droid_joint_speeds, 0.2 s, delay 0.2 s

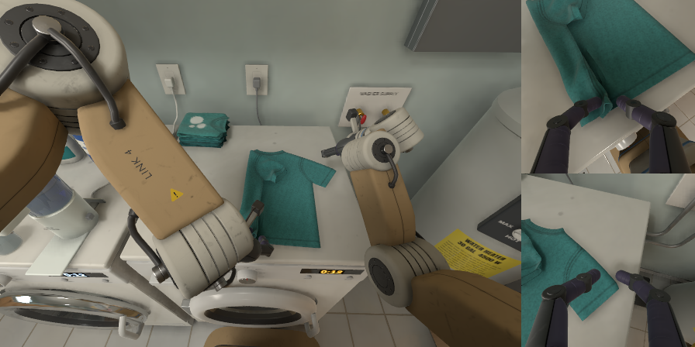R joints 43 -10 -12 88 63 -91 28, 590 -189 72, 62 18 -76, 27 -96 0, 20, tips 0 -19 146, 0 18 146. L joints 112 -14 -119 129 -70 -37 -70, 342 30 25, 56 -22 -80, -51 -85 -12, 19, tips 0 20 145, 0 -16 146. Torso joints 457. Base. Head 3 46. Camera 106 3 478, 69 4 -72, 5 -100 0

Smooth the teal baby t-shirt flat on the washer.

[0.00, 0.00, 0.00, 0.00, 0.00, 0.00, 0.00, 0.84, 0.000, 0.000, 0.000, 0.000, 0.000, 0.000, -0.04, 0.11, 0.01, 0.06, 0.09, -0.12, -0.07, 0.76, 0.000, -0.005, 0.002, 0.000, 0.007, 0.003, 0.000, 0.000, 0.000, 0.00, 0.00, 0.00]
